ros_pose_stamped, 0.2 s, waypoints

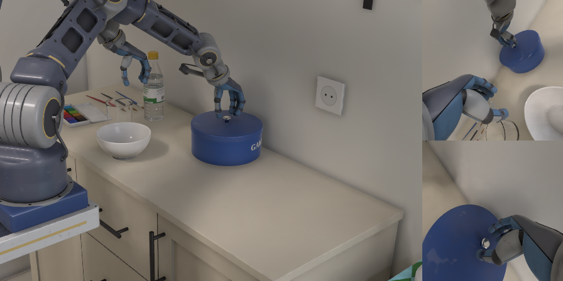R 852 18 117, -5 -4 -100, 99 11 -6, 41, tips 13 13 104, 18 66 105, 3 66 105, -11 60 102. L 683 205 194, 0 0 -100, -99 16 0, 38, tips 12 -14 104, 18 -64 105, 3 -64 106, -10 -65 102. Camera -267 -1200 757, 60 69 -40, 76 -65 2
right_pose: {position: {x: 0.8516, y: 0.0184, z: 0.1165}, orientation: {x: -0.666, y: -0.745, z: 0.034, w: 0.005}}
right_gripper: {position: 0.0411}
right_thumb: {thumb_x: 0.0128, thumb_y: 0.0127, thumb_z: 0.1044}
right_index: {index_x: 0.0177, index_y: 0.0665, index_z: 0.1048}
right_middle: {middle_x: 0.0033, middle_y: 0.0664, middle_z: 0.1049}
right_ring: {ring_x: -0.0109, ring_y: 0.0603, ring_z: 0.1016}
left_pose: {position: {x: 0.6830, y: 0.2048, z: 0.1936}, orientation: {x: 0.647, y: -0.762, z: 0.000, w: 0.001}}
left_gripper: {position: 0.0375}
left_thumb: {thumb_x: 0.0123, thumb_y: -0.0140, thumb_z: 0.1044}
left_index: {index_x: 0.0175, index_y: -0.0642, index_z: 0.1052}
left_middle: {middle_x: 0.0034, middle_y: -0.0641, middle_z: 0.1056}
left_ring: {ring_x: -0.0104, ring_y: -0.0647, ring_z: 0.1024}

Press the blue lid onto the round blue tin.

right_pose: {position: {x: 0.8440, y: 0.0171, z: 0.1557}, orientation: {x: -0.666, y: -0.745, z: 0.035, w: 0.005}}
right_thumb: {thumb_x: 0.0129, thumb_y: 0.0122, thumb_z: 0.1047}
right_index: {index_x: 0.0177, index_y: 0.0657, index_z: 0.1051}
right_middle: {middle_x: 0.0033, middle_y: 0.0659, middle_z: 0.1053}
right_ring: {ring_x: -0.0109, ring_y: 0.0656, ring_z: 0.1017}
left_pose: {position: {x: 0.6830, y: 0.2049, z: 0.1935}, orientation: {x: 0.647, y: -0.762, z: -0.001, w: 0.001}}
left_gripper: {position: 0.0378}
left_thumb: {thumb_x: 0.0125, thumb_y: -0.0135, thumb_z: 0.1047}
left_middle: {middle_x: 0.0034, middle_y: -0.0641, middle_z: 0.1057}
